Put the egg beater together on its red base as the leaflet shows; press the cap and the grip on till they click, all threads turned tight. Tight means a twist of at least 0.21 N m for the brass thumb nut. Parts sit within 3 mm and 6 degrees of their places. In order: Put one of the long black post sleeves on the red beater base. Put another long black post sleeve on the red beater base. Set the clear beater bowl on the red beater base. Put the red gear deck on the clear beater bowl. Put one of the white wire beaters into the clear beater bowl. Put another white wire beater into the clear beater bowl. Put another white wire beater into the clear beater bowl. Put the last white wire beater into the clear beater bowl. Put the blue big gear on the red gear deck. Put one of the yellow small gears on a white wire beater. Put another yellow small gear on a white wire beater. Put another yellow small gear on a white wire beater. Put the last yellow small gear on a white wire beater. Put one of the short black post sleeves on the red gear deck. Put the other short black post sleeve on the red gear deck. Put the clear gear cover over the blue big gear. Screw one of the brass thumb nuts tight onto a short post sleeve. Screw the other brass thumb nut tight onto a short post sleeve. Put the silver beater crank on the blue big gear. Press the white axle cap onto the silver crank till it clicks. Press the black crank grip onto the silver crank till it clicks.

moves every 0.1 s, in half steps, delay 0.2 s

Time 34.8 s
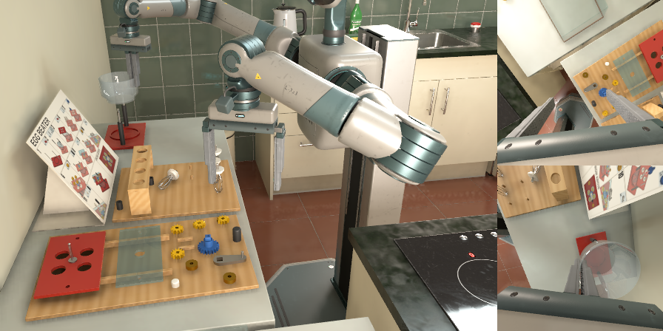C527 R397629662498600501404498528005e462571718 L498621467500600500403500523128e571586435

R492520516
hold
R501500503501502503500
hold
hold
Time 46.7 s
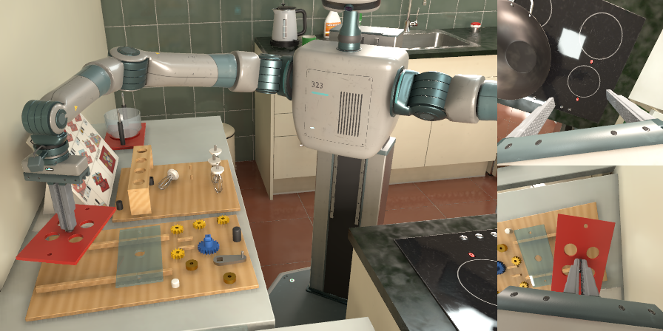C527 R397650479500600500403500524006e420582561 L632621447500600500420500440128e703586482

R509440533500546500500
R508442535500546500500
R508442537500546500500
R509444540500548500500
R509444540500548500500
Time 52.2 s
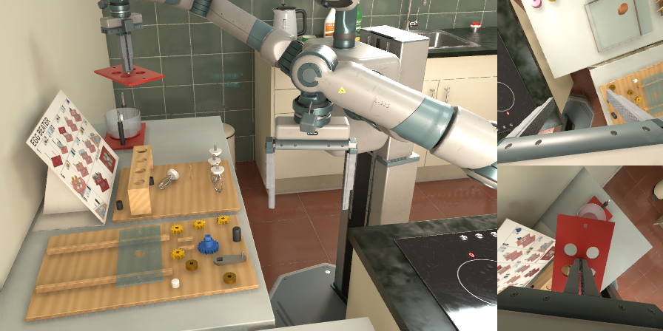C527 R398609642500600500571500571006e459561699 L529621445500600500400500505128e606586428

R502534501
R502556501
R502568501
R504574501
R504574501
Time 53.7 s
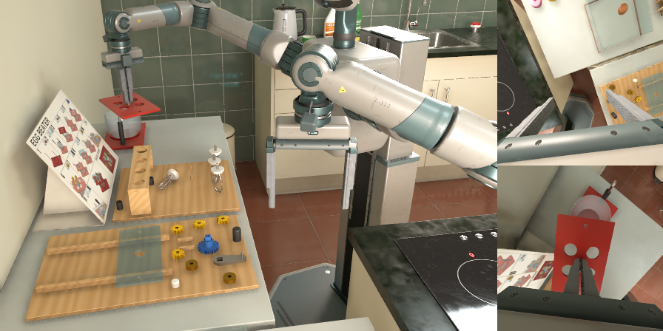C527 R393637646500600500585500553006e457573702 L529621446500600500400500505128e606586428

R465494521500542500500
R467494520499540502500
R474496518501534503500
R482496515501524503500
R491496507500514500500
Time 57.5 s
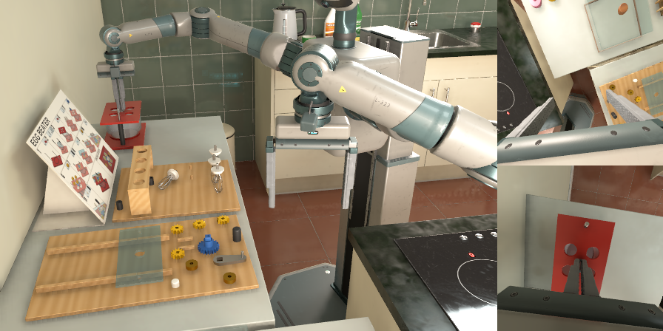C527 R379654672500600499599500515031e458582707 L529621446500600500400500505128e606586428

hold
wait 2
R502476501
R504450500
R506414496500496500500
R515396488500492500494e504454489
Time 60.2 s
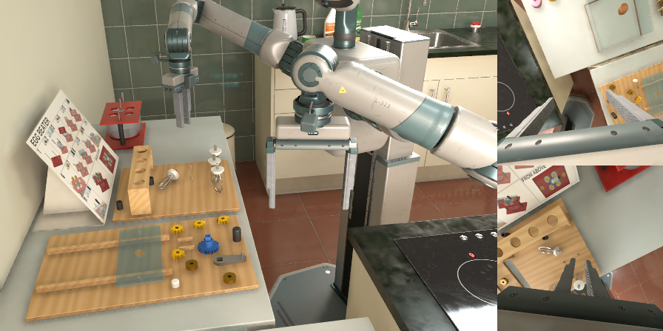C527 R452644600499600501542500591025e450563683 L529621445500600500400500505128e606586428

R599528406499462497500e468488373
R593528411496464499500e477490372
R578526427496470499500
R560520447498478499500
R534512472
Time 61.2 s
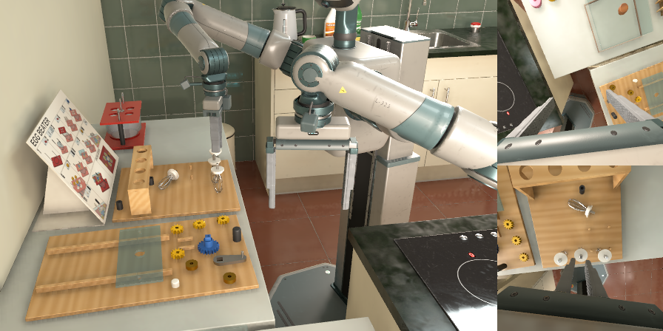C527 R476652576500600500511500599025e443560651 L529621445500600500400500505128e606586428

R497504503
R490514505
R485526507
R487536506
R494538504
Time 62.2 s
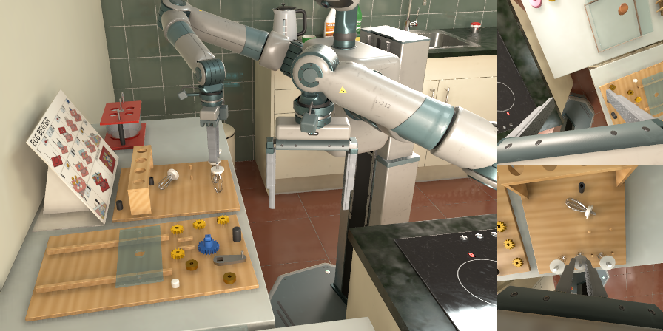C527 R473660577500600500511500599025e440566650 L529621445500600500400500505128e606586428

hold
R501498503500500500476
hold
hold
hold
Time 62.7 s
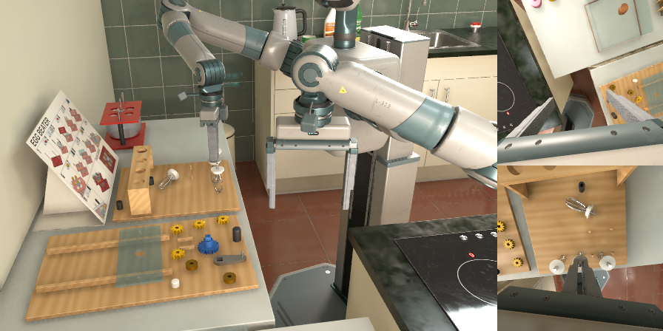C527 R473660577500600500511500599007e440566651 L529621445500600500400500505128e606586428

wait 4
R501500503
hold
R500500504
hold
hold
R501480503
R499456504
R486426514500498500500
R470408529500496500500e525456558
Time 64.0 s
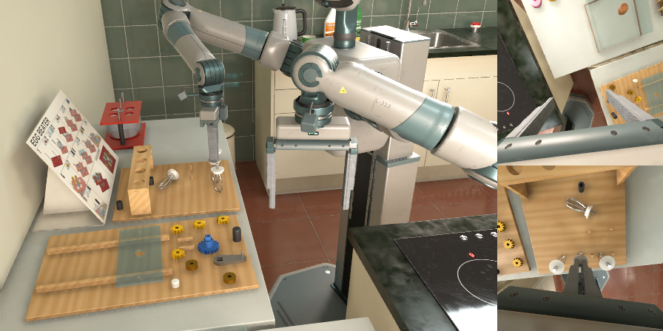C527 R473659577500600500511500599007e441565652 L529621445500600500400500505128e606586428

R447410551500494500500
R428420567500494500500
R415436580500494500500
R407446585500492500500
R404454586502492501500
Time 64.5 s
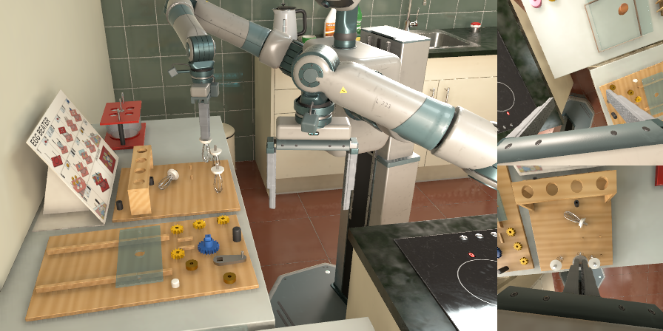C527 R464642585500600499508501600007e447560671 L530621445500600500400500505128e606586428

R404460588502492501500e527520589
R405464589502492501500e527518578
R403466590501492503500
R403468590501492503500
R401472589501494503500
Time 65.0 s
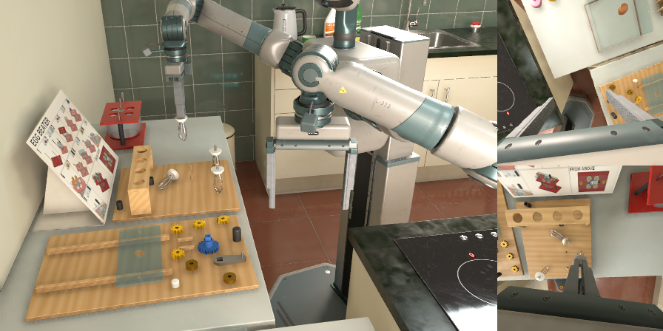C527 R443632603501600499502501600007e452564690 L529621445500600500400500504128e606586428

R401474589502494501500
R401474589502494501500
R401476589501492503500e513514528
R400478591499492502500e511510521
R400480591499492502500e506508513
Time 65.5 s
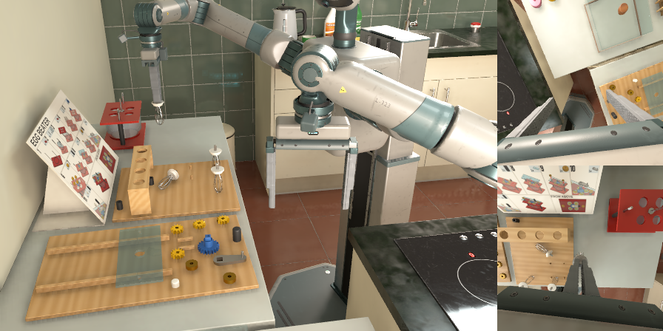C527 R421626622501600499497501600007e456570700 L529621445500600500400500505128e606586428

R398482590501492503500e500508504
R399484589501492503500e495506496
R399486589501492503500
R399488589501494503500
R399492589501494503500
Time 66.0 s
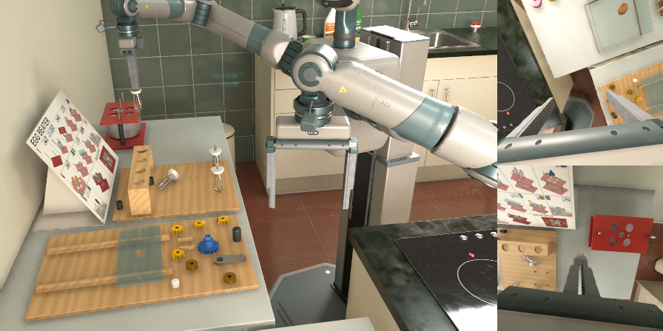C527 R400623641501600499491502600007e457571702 L529621446500600500400500505128e606586428

R402498587502492501500
R405504584503492503500
R424514566503494503500
R447518546503496503500
R472516524
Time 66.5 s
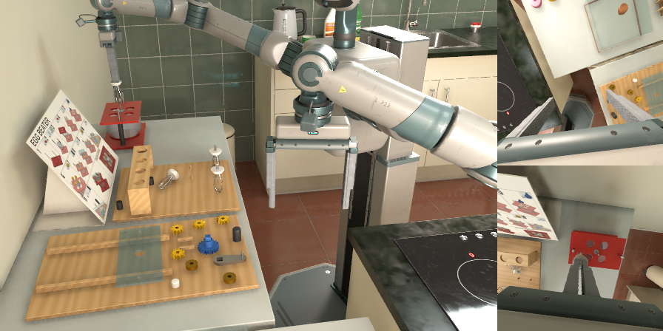C527 R379622660502600499485502599007e453573696 L529621446500600500400500505128e606586428

hold
hold
hold
hold
hold
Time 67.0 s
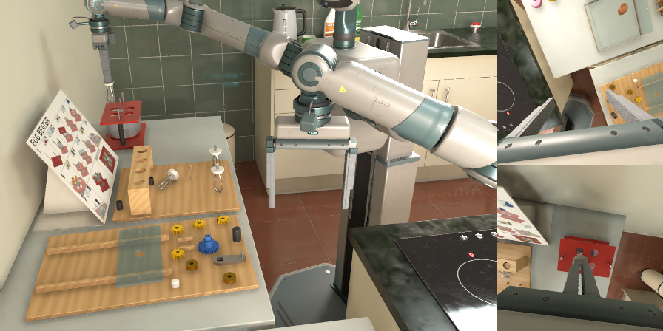C527 R373625664501600500484500599007e451574695 L529621446500600500400500505128e606586428

hold
R503498499
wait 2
R503514499
R503532499
R503546499
R502550501e500516506
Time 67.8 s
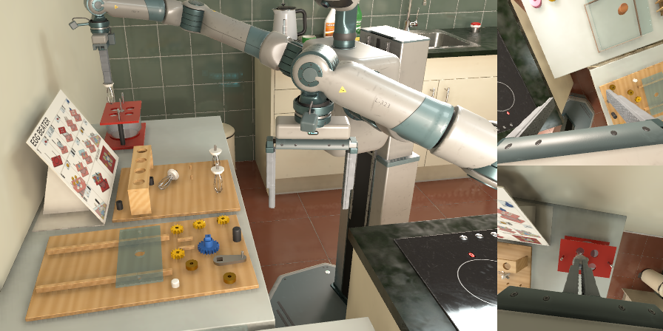C527 R373627664501600500484500599007e451575695 L529621446500600500400500505128e606586428

R502542501
R504536501
R504536501
R502546501
R502564501
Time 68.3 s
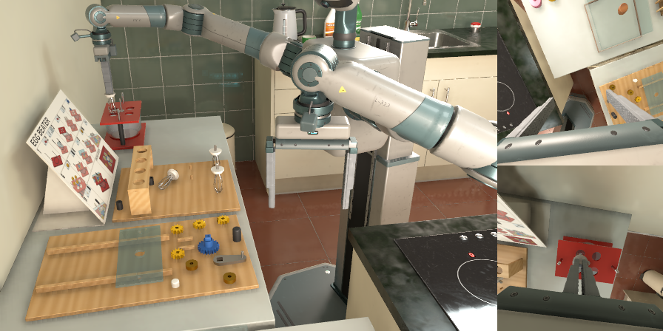C527 R374637664501600500484500599007e452578697 L529621446500600500400500505128e606586428

R502578501
R502574501
R502558501
R504540501
R504526501
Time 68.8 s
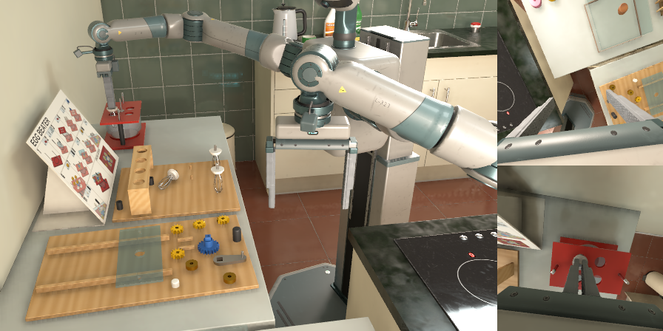C527 R373651664501600500484500599007e451585699 L529621446500600500400500505128e606586428

R502514501
hold
hold
R502500501
hold
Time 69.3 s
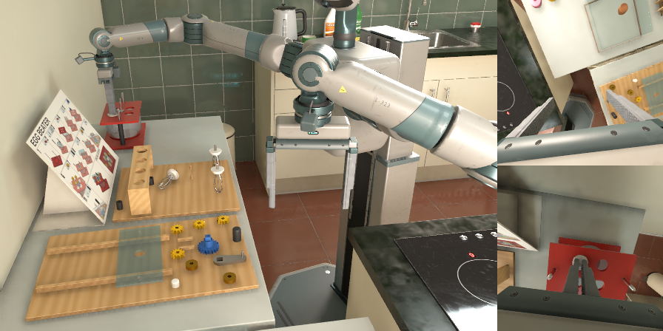C527 R373655664501600500484500599007e451586699 L529621446500600500400500505128e606586428

hold
R502500501500500500517
hold
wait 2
R504486501
R504468501
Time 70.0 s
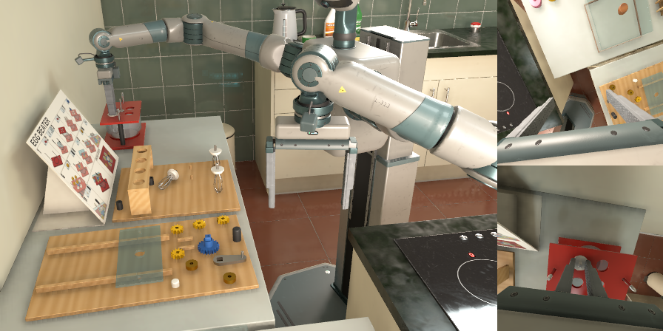C527 R373655664501600500484500599024e451586699 L529621446500600500400500505128e606586428

R510444495
R528424483499502502500
R554426464
R581446447500504500500e526472529
R599472434500506500500
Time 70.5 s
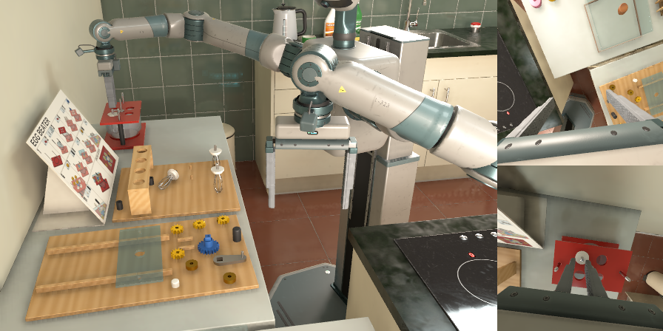C527 R377644661500600499485501599024e453582701 L529621446500600500400500505128e606586428

R609488429501506498500
R612496426499506497500
R615500425499506497500
R615504425499506497500
R615506425499506497500e505492504
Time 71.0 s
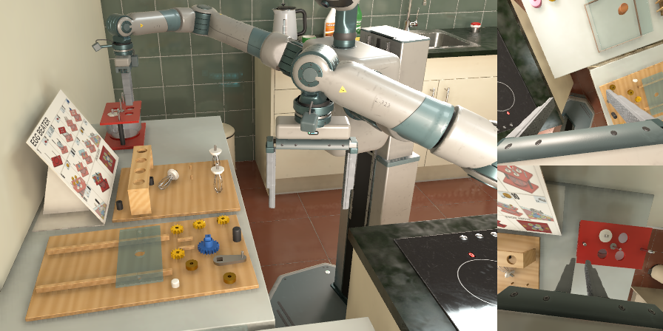C527 R401641644499600500489500599024e458580708 L529621446500600500400500505128e606586428

R613508425499506497500e500488496
R613510425499506497500e495488490
R614512423499506497500e490486481
R615512425499506497500
R613514425498506499500
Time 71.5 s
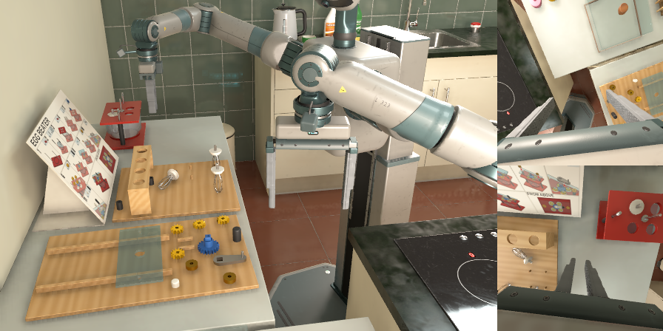C527 R423642630500600500493500600024e459578707 L529621446500600500400500505128e606586428

R615514425498506499500
R613516425499506497500
R613516425499506497500e469470435
R613518425
R613520425499506497500
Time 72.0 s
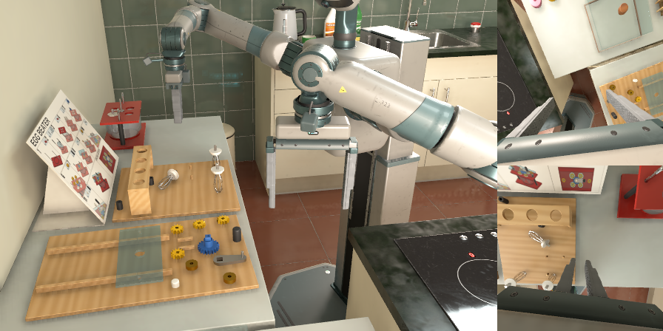C527 R446646614499600500498500600024e454573698 L529621446500600500400500505128e606586428

R612522426
R610522428499506497500
R598522436
R578520450498504499500e475482412
R552514468
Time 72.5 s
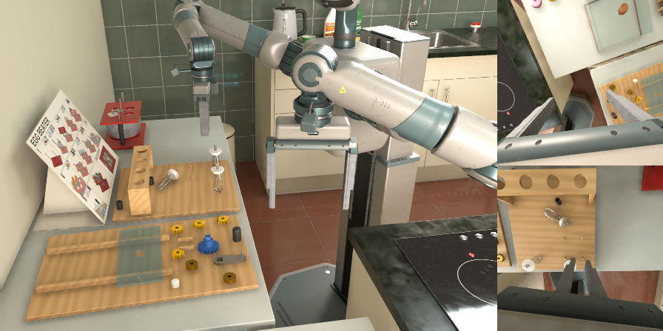C527 R469650598500600500501500600024e446567678 L529621445500600500400500505128e606586428

hold
hold
hold
hold
hold
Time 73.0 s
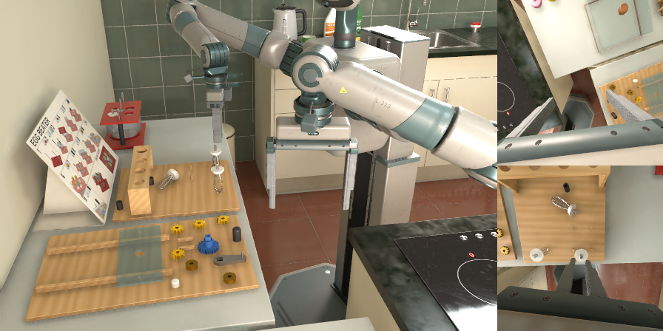C527 R476652594500600500503500600024e444565671 L529621445500600500400500505128e606586428

hold
hold
hold
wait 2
R492508505
R485520505
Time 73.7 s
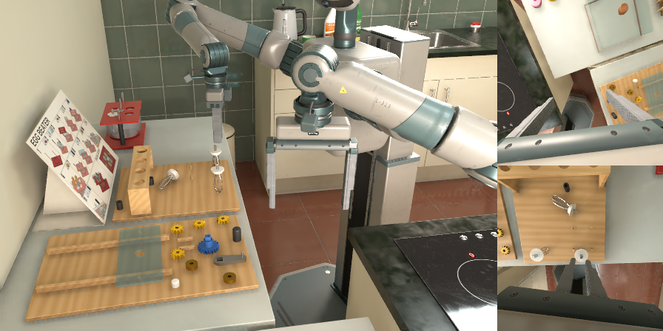C527 R476652594500600499502501600024e444566671 L529621445500600500400500504128e606586428

R485532507
R490540505
R495534502500500500500
R499526502
R501514503
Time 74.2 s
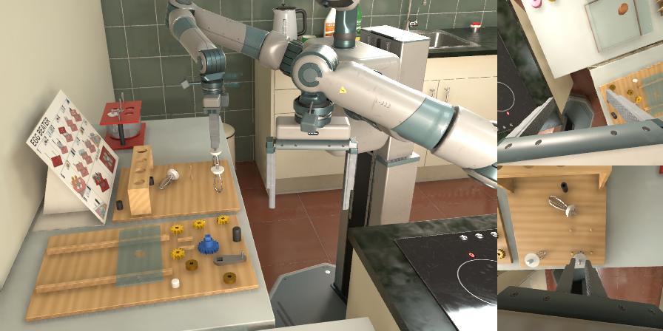C527 R473658594500600500502500600024e443571671 L529621445500600500400500505128e606586428

hold
hold
hold
R501498503500500500476
hold
hold
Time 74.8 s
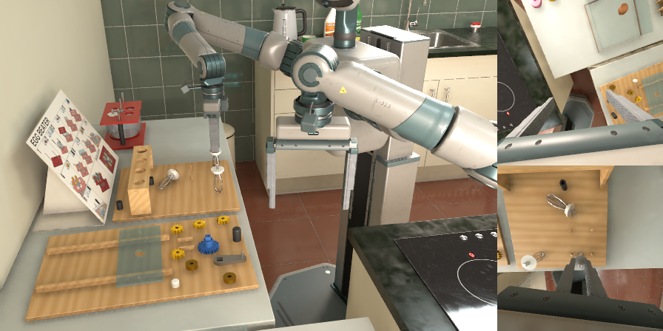C527 R473660594500600500502500600010e442572671 L529621445500600500400500505128e606586428

hold
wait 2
R495480509
R485460518500498500500
R461444541500496500500e530478569
R440436565500496500500
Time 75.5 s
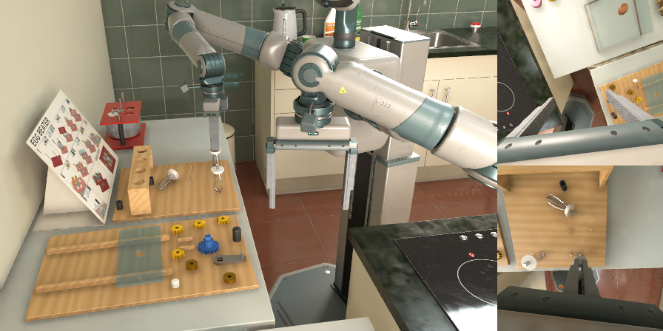C527 R472658595500600500502500600007e443571673 L529621445500600500400500505128e606586428

R423438582500496500500
R413442592500494500500
R408448594
R405452595502494501500e550520595
R405454597502494501500e547518579
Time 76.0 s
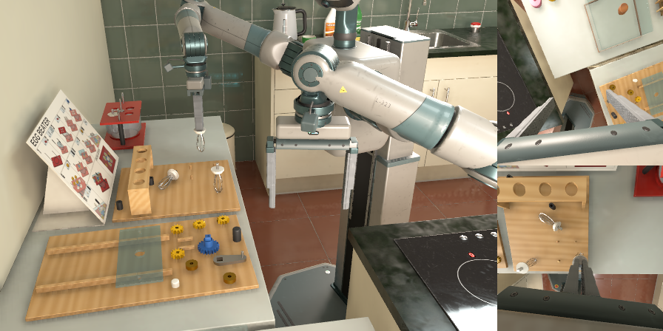C527 R456645611501600499498501600007e453571696 L529621446500600500400500505128e606586428

R405456597502494501500e543522569
R404460599501494503500e539520557
R404462599501494503500
R404464599501494503500
R402464598
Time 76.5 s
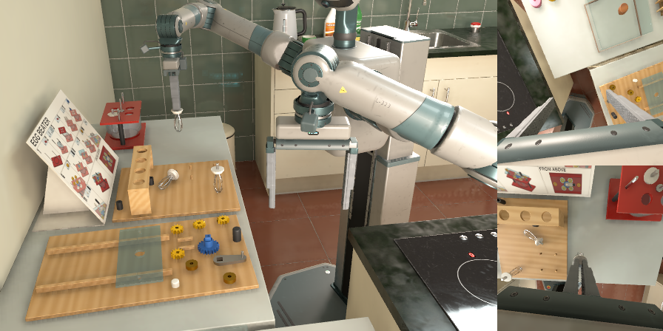C527 R435636631501600499494501600007e463576712 L529621446500600500400500505128e606586428

R402466598502494501500
R402468598e509502510
R402470598502494501500
R402470598503494503500
R399472599503494503500
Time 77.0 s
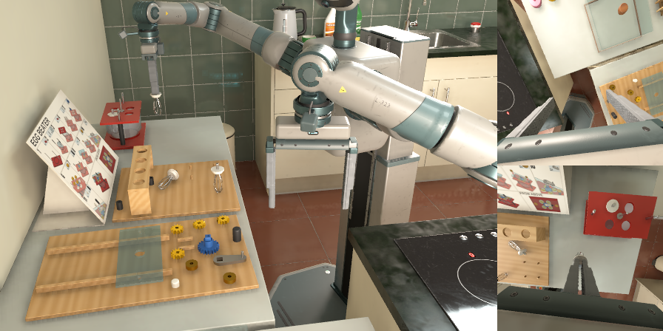C527 R412628654502600499489502599007e467579717 L529621446500600500400500505128e606586428

R400476597503494503500
R400482597
R404488592501494503500e477488470
R420494579
R442498558
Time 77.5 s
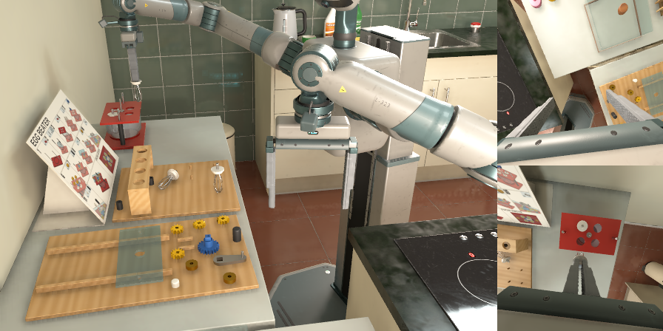C527 R391625675501600498485502599007e464578714 L529621446500600500400500505128e606586428

R467500532503498503500
R484500513
hold
hold
hold
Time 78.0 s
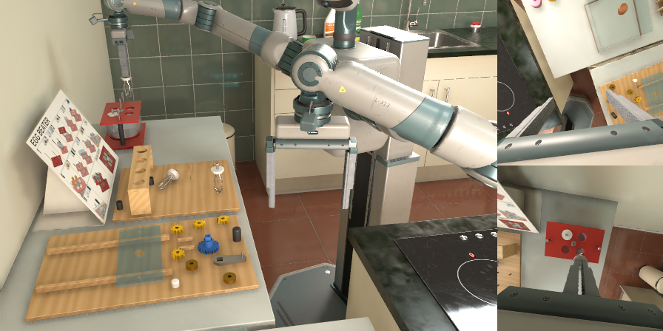C527 R385625681500600499484501599007e462577711 L529621446500600500400500505128e606586428

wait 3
R503498499
hold
hold
R503514499
R503532499
R504546500
R504548500
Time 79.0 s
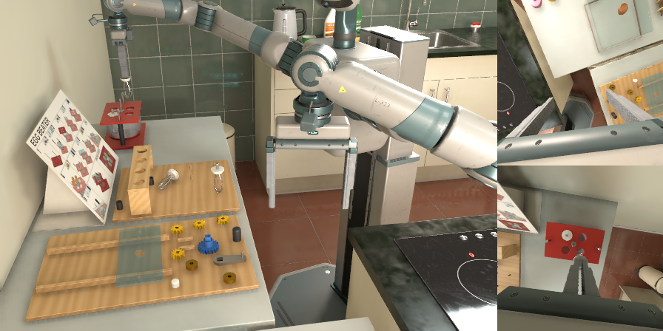C527 R385627680500600500484500599007e462578712 L529621446500600500400500505128e606586428

R502542501
R502536501
R502536501
R504546501
R502564501
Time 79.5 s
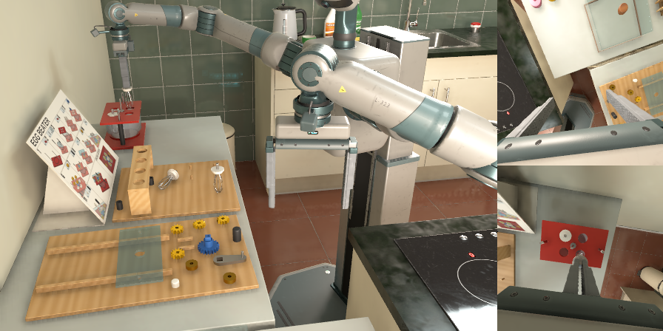C527 R385638680500600500484500599007e463582713 L529621446500600500400500505128e606586428

R502578501
R502574501e499520504
R502558501
R503538499
R504526500
